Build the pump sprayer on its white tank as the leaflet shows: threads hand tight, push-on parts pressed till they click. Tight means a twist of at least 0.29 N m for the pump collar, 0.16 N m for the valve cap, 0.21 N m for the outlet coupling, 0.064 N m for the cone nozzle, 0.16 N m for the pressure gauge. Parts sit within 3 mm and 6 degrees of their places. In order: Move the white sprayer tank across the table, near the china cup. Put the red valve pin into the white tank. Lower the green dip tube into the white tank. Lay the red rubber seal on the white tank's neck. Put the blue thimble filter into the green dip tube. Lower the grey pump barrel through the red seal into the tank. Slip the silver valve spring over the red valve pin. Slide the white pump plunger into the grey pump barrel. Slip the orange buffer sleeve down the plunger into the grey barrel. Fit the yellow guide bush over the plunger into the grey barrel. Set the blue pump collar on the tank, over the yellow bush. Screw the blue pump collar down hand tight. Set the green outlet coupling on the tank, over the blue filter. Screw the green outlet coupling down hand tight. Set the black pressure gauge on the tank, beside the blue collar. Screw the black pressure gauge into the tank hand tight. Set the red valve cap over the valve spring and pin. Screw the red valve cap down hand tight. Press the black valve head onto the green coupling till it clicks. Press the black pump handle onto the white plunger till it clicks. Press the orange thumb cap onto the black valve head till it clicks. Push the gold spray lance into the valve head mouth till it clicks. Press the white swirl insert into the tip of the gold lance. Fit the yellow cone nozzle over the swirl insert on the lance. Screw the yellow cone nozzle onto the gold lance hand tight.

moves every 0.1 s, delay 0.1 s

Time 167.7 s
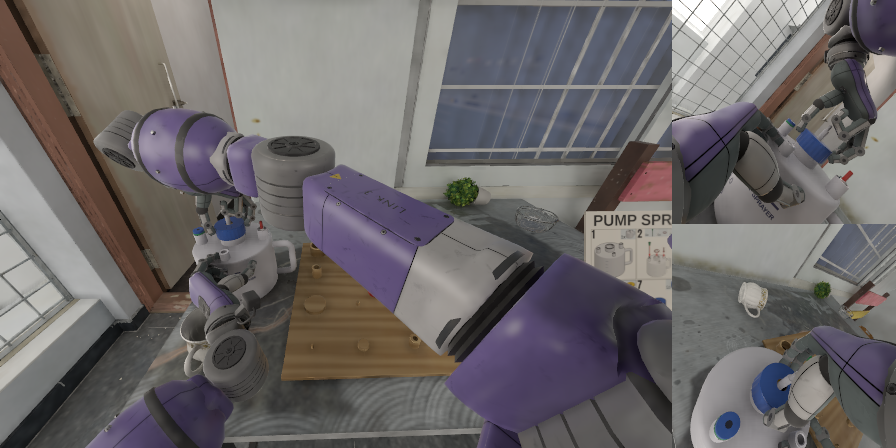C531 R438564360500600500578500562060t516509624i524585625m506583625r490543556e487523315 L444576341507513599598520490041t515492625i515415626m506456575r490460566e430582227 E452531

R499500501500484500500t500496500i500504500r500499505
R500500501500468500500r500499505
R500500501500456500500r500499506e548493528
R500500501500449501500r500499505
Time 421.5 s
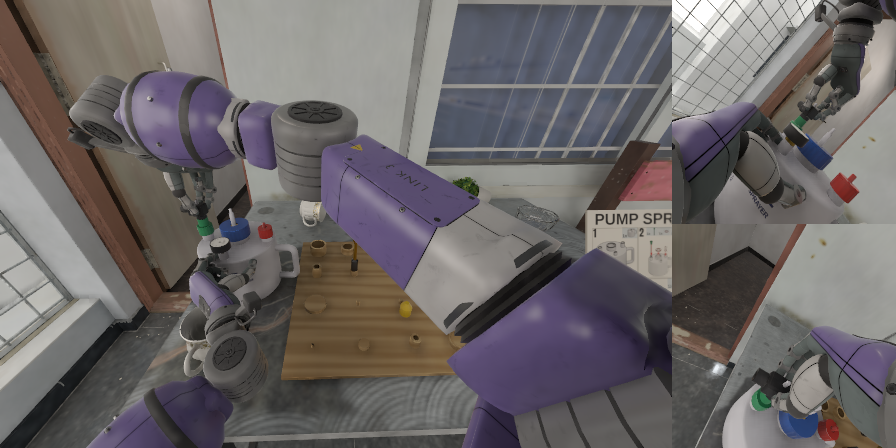C531 R423554361501600500513500599018t514529624i524561625m507562625r490543556e493514317 L445576341508512599597521490041t517491624i515415626m506456574r490460566e430582227 E452531

R500499501500497500500
R500499501500497500500
R500499500500496500500
R500499500500496500500
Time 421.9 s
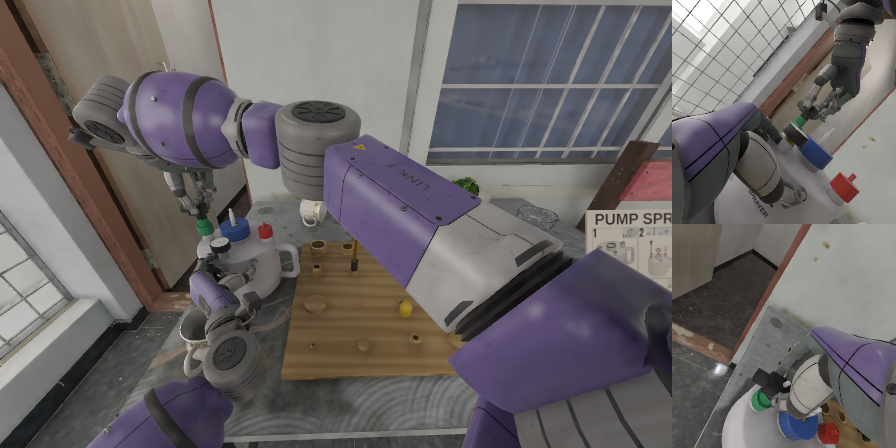C531 R423554361501600500509500600018t513529624i524561625m507562625r490543556e494514318 L445576341508512599597521490041t518492624i515415625m506456574r490460566e430582227 E452531

hold
R500499501500499500500
Rt502537483m498481491 Lt499500500i498501500
hold
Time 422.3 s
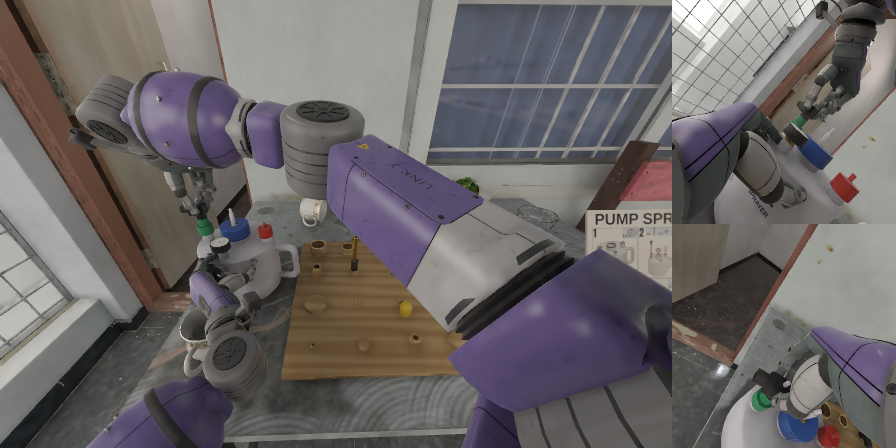C531 R423554361501600500507500600018t513529624i524561625m507562625r490543556e494514319 L445576341508512599597521490041t518492624i515415625m506456574r490460566e430582227 E452531

R500499500
Rt501524492i498489496m499488495
Rt500504499i500498499m500498499 Li497501500
Rt500499500i500501500m500501500 Lt500499500
Rt500499500i500501500m500501500
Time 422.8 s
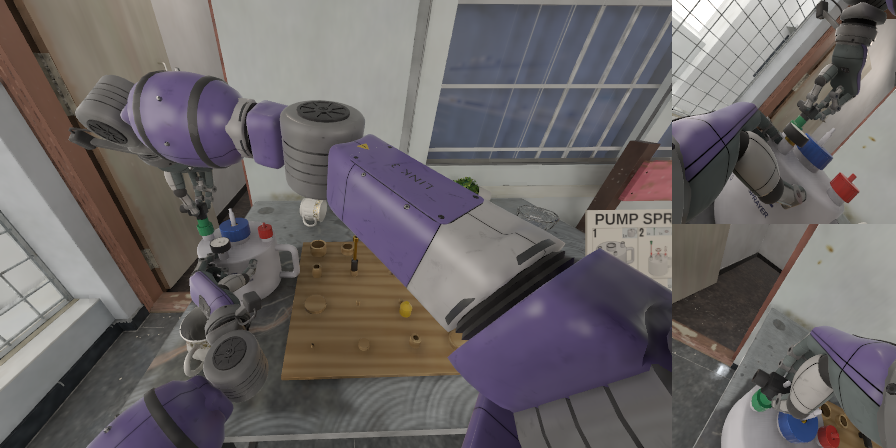C531 R423554361501600501507499600021t513527624i524563625m507564626r490543556e494514319 L445576341508512599597521490042t517492624i515415625m506456574r490460566e430582227 E452531

Rt500499500i500502500m500501500
Rt500498500i500502500m500502500 Li498501500
Rt501493499i500508500m500507499r500499503
Rt502494500m500507499r500498506 Lt501499500
Rt502497500r500497507
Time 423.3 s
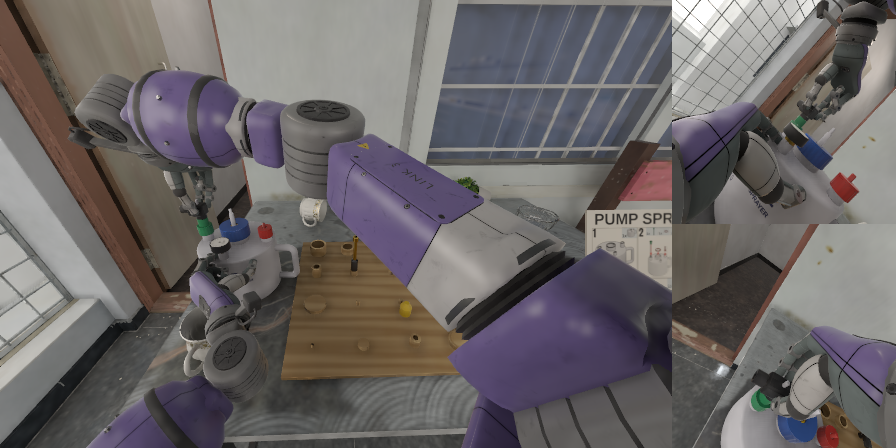C531 R423553361501600501506499600027t513524624i524566625m507567626r490543557e494514319 L445576341508512599597521490041t517492624i515415625m506456574r490460566e430582227 E452531

R500498501t501498500i500503500m499503500r500499506
R500492501t501494500i500508500m499507500r500500504
R501487500500499500500t501492500i500509500m500509500
R504484501500498500500m500507500
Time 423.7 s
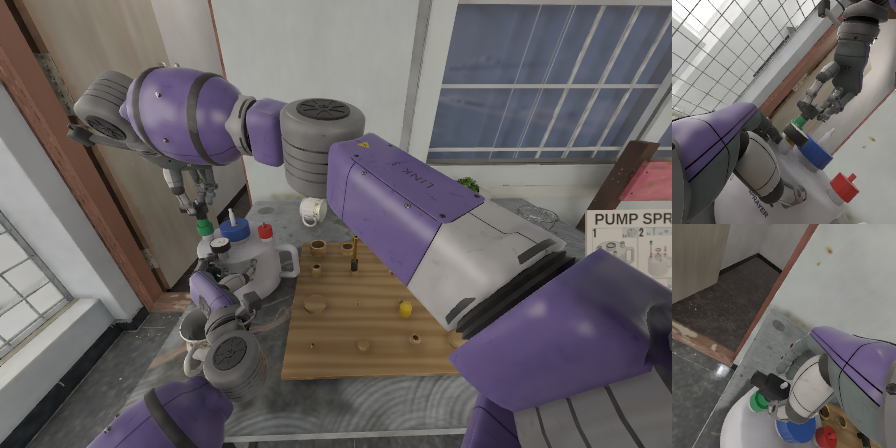C531 R423551362501600501506499600043t515518624i524576625m506576625r490540565e495512318 L445576341508512599597521490041t518491624i515415626m506456574r490460566e430582227 E452531

R509485503499496500500r500500501
R516491505499493500500
R524498506500489500500
R534502508500485500500
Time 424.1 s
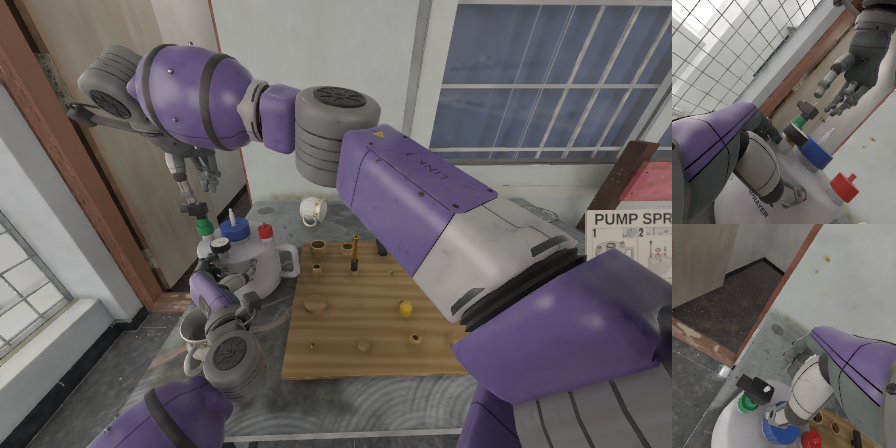C531 R428546363501600500498500600053t515513624i524581625m506581625r490540566e505511324 L445576341508512599597521490041t518491624i515415626m506456574r490460566e430582227 E452531

R540506510500483500500e558503521 Li498500500
R541511510499482500500
R542516510499482500500 Lt499500501
R543519511499482500500 Lt497501500
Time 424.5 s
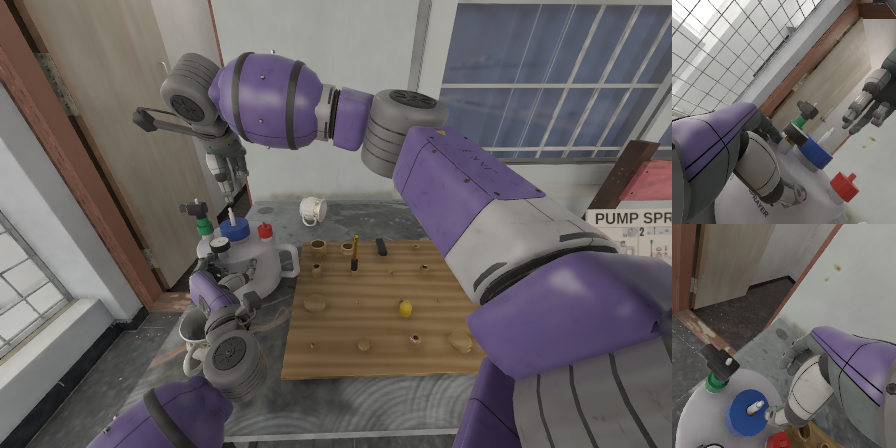C531 R446549367500600501472499596053t515513624i524581625m506581625r490540566e530514331 L445575341508513599597521490041t518491624i515414626m506456574r490460566e430582227 E452531

R542520510499482500500
R542521510499482500500
R542521510500482500500
R541520511500482500500
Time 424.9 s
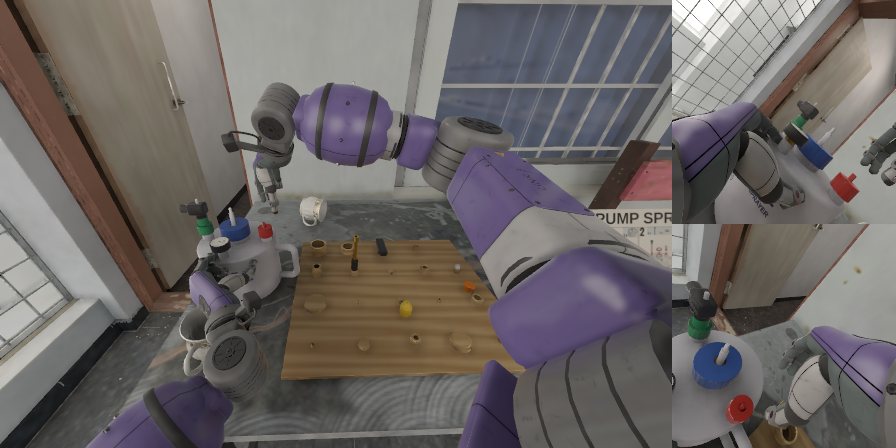C531 R462557370500600500449500586053t515513624i524581625m506581625r490540566e548520332 L445575341508513599597521490042t515492624i515414626m506456574r490460566e430582227 E452531

R542521511499482499500 Li497501499
R542521510499482500500
R542521510499482500500
R542520510500482500500
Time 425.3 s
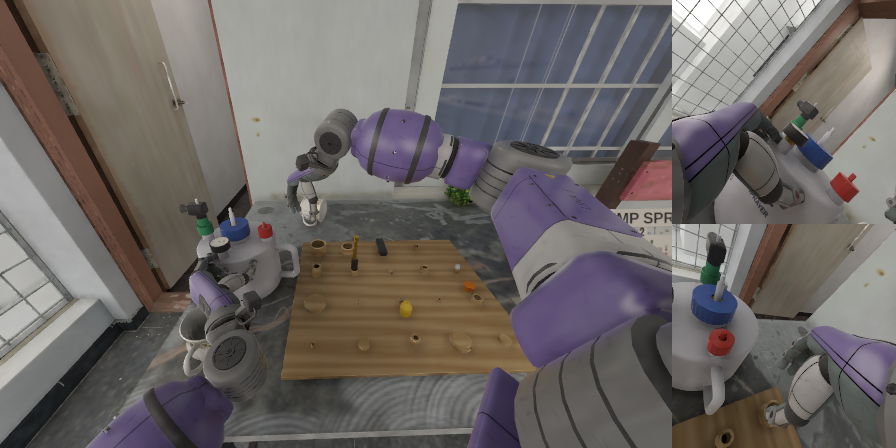C531 R483567375500600500425500567053t515513624i524581625m506581625r490540566e570529326 L445575341508513599597521490042t515492624i515414625m506456574r490460566e430582227 E452531

R542520510500482500500
R543521510500482500500
R542521510500481499500
R542521511500481499500
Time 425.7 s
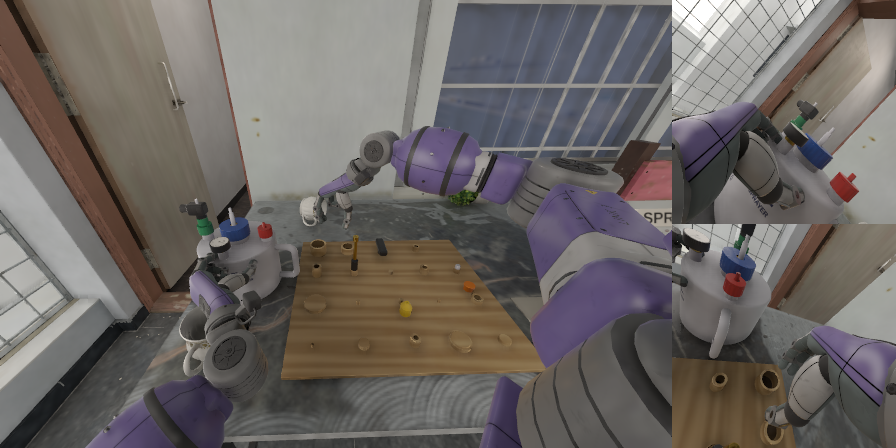C531 R499574379500600500412499547053t515513624i524581625m506581625r490540566e578531322 L445575341508513599597521489042t515492624i515414625m506456574r490460566e430582227 E452531

R541521510499482500500
R542521510499481500500
R540520509500482500500
R536518509500484500500
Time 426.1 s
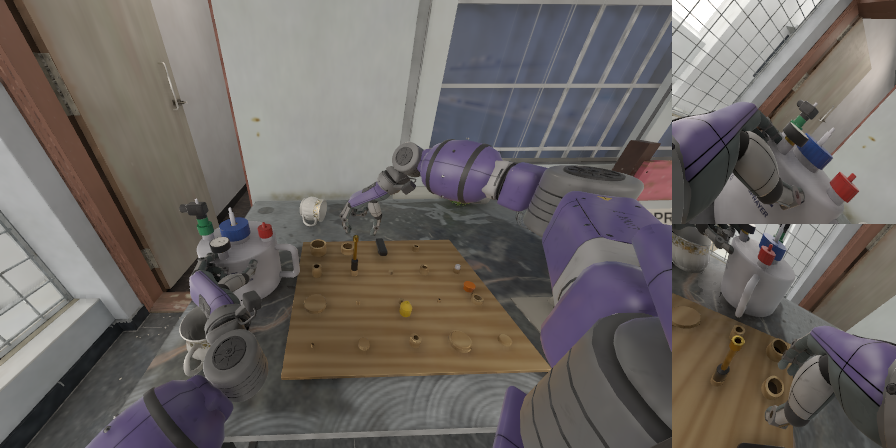C531 R518583383500600500402500520053t515513624i524581625m506581625r490540566e582533320 L445575341508513599597521489042t515492624i515414625m506456574r490460566e430582227 E452531

R530515508500486499500
R521511505500490499500 Li498502500
R514507503500494499500
hold
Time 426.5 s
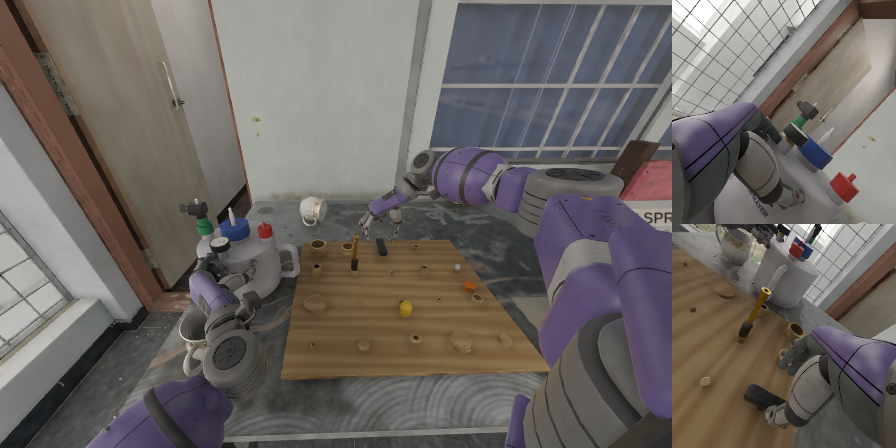C531 R532590386499600500400499499053t515513624i524581625m506581625r490540566e578534322 L445575341508513599597521490042t515492624i515414625m506456574r490460566e430582227 E452531

R501501501
hold
hold
R499506502t500505500i500495500m500496500
R498512503500501500500t500506500m500495500
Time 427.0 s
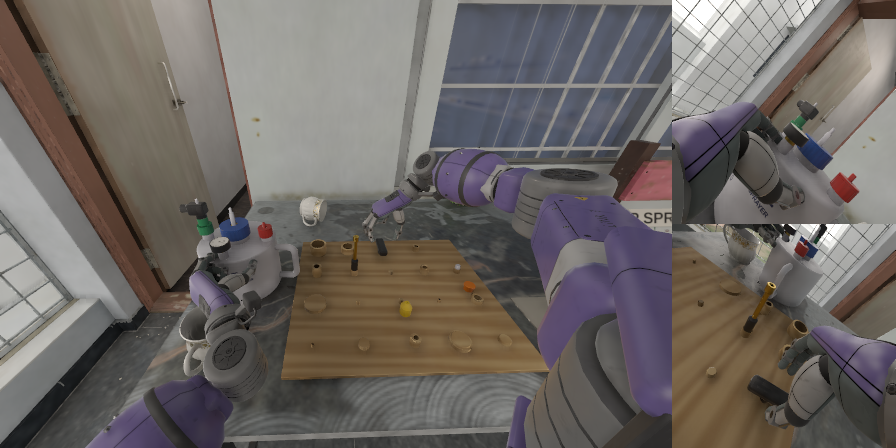C531 R533591387500600500400500498053t515513624i524581625m506581625r490540566e578534322 L445575341508512599597521490042t515492624i515415625m506456574r490460566e430582227 E452531

R498514502m500495500
R499513500t500504500i500496500m500495500
R500511500t500503500i500496500m500495500
R500509501t500503500i500496500m500495500
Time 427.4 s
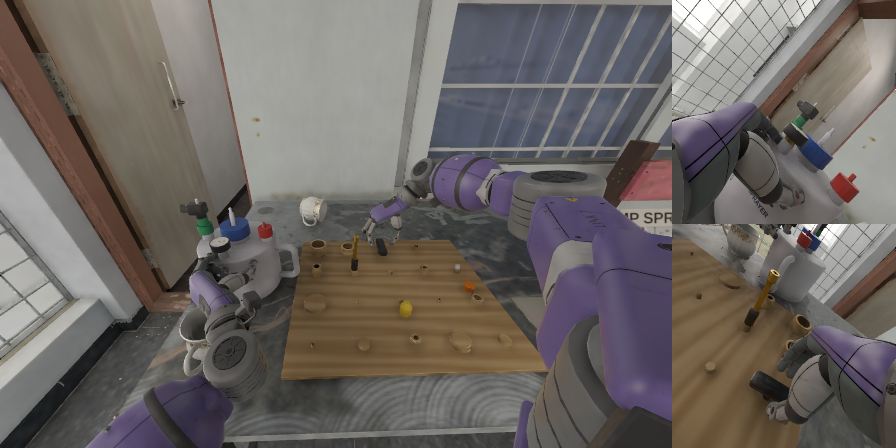C531 R533596387500600500400500499041t515519624i524575625m506575625r490540566e577535323 L445575341508512599597521490042t515492624i515415625m506456574r490460566e430582227 E452531

R500505501t500503500i500496500m500495500
R500502500t499504500i500496500m500495500
Ri500496500m500495500 Li498501500
Rt500504500i500496500m500495500
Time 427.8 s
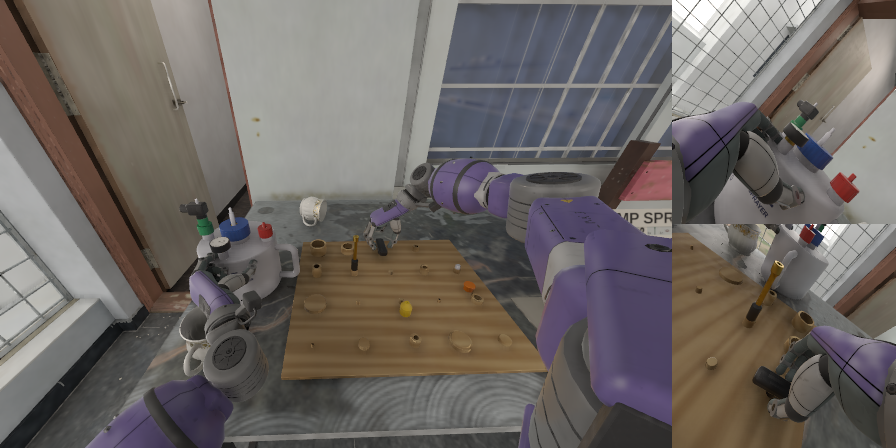C531 R533598387500600500400500499030t515523624i524569625m506568625r490540566e576536323 L445575341508512599597521490042t515492624i515415625m506456574r490460566e430582227 E452531

Rt500504500i500497500m500495500
Rt500504500i500496500m500495500
Rt500504500m501500500
Rt500499500i500496500m500501499
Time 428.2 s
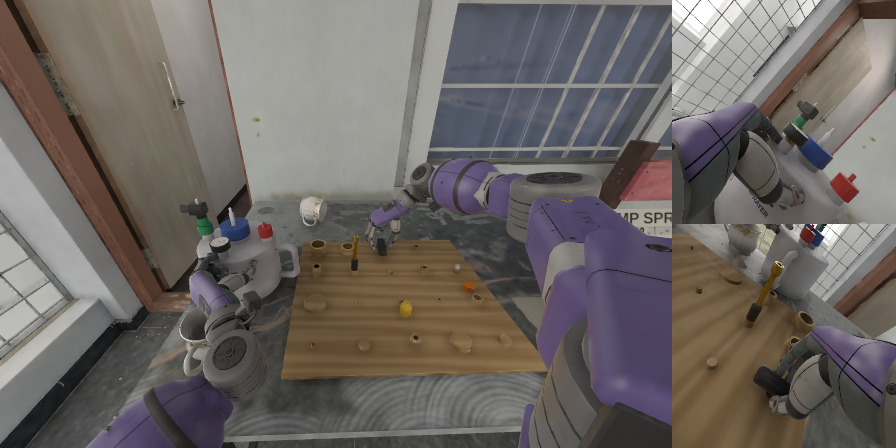C531 R533598387500600500400500499023t515527624i524566625m506563626r490540566e576536323 L445575341508512599597521490042t515492624i515415625m506456574r490460566e430582227 E452531

Rt500506499i499499500m500496499
Rt502517495i498493498m499489496r500500497
R500500500t503528490i498488496m499485494
R499494500t503529488i498486495m499485493r500500497
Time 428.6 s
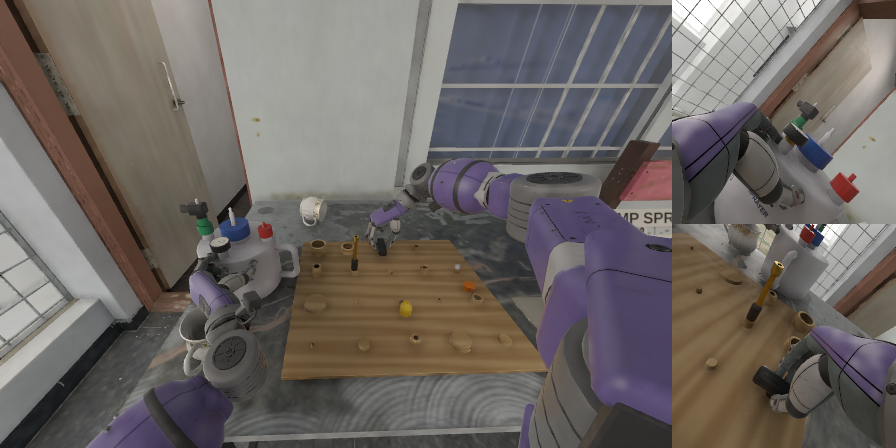C531 R533598387500600500400500499020t515529624i524564625m506563625r490540565e576536323 L445575341508512599597521490042t515492624i515415625m506456574r490460566e430582227 E452531

R496488501t503529489i498485495m499484493r500500497
R490483501r500500497
R481479501r500500497
R469477501r500500497
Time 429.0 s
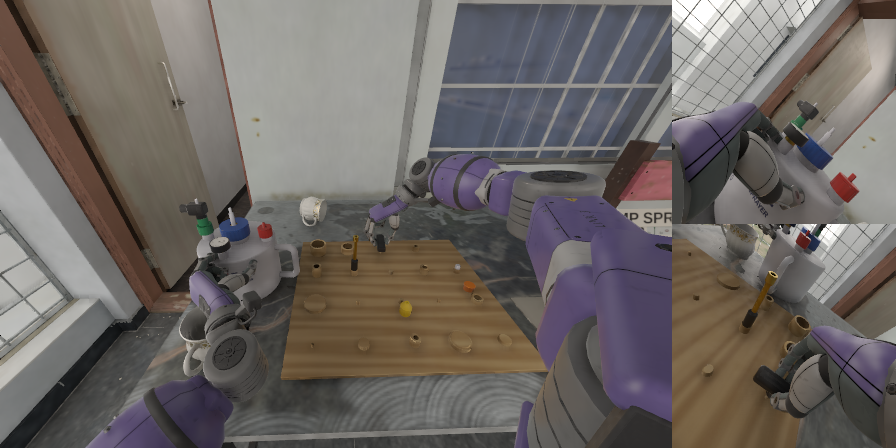C531 R530593388500600500400500499018t515530624i523564625m505562625r490541561e576534323 L445575341508512599597521490042t515492624i515414625m506456574r490460566e430582227 E452531

R458475500500501500500
R453475499t502529488r500501497
R452474498500501500500
R453475495
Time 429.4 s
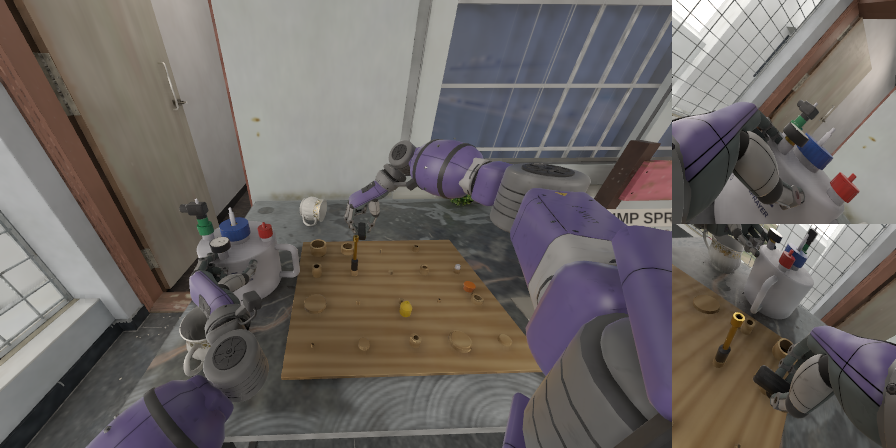C531 R514583387500600500400500500018t515530624i523564625m505562625r490541558e571533326 L445575341508512599597521490042t515492624i515415625m506456574r490460566e430582227 E452531

R453474494501501501500r500501499e481491508
R454475492e480488508
R454474490500501500500
R455475489
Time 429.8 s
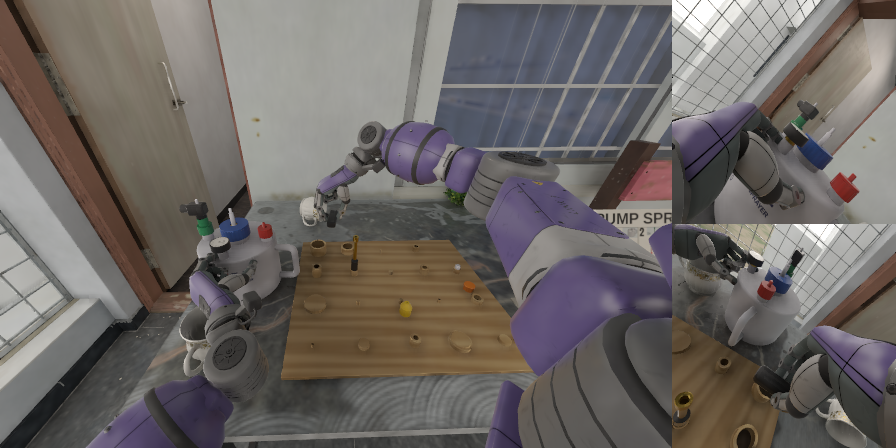C531 R493571385500600500400500501018t515530624i523564625m505562625r490542556e562529330 L445575341508512599597521490042t515492624i515414625m506456574r490460566e430582227 E452531

R455474487500501500500
R455474485
R457474484500501501500
R457474482
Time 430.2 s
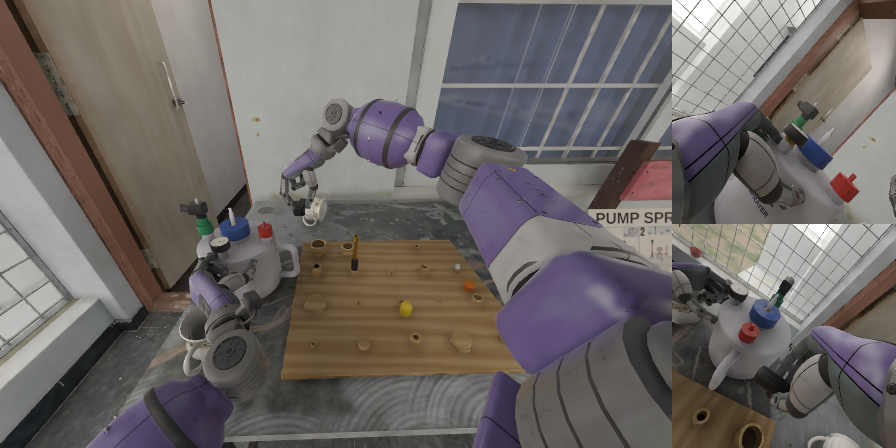C531 R473560379500600500400501502018t515530624i523564625m505562625r490542556e550525332 L445575341508512599597521490042t515492624i515414625m506456574r490460566e430582227 E452531

R458474480500501500500e473483500
R458475478e472483499
R460476478e473485497 Li497502500
R464482479500501501500e476486497
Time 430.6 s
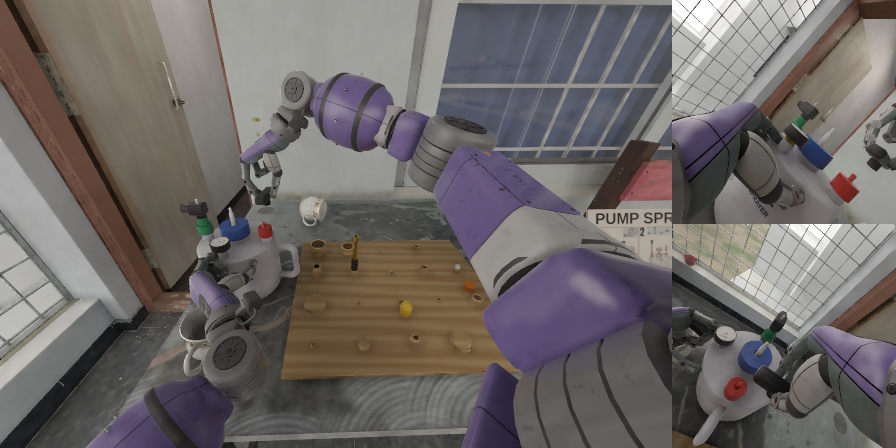C531 R455548370500600500400500504018t515530624i523564625m505562625r490542556e538519333 L445576341508513599597521490042t515492624i515415626m506456574r490460566e430582227 E452531

R470488481e479491498
R479497486t501528489r500501500
R486504491
R493504496
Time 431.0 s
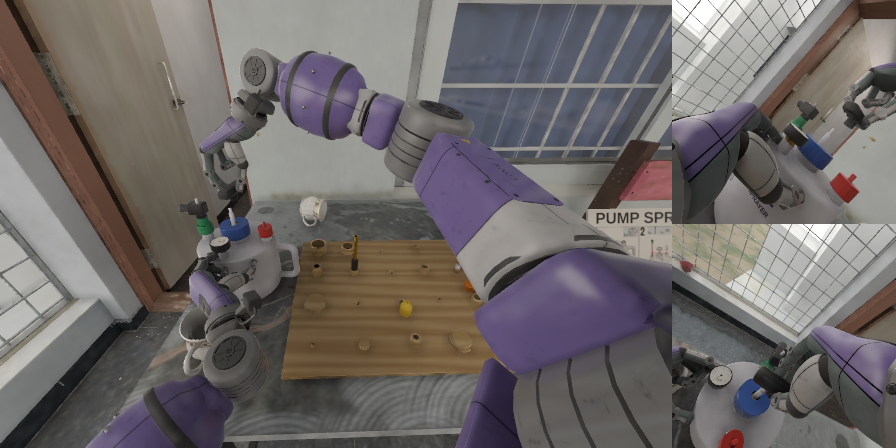C531 R441543361500600500400500505018t514530624i523564625m505562625r490543556e529515331 L445575341508512599597521490042t515492624i515415626m506456574r490460566e430582227 E452531

R498502499500500500500
Li498501499
hold
hold
hold
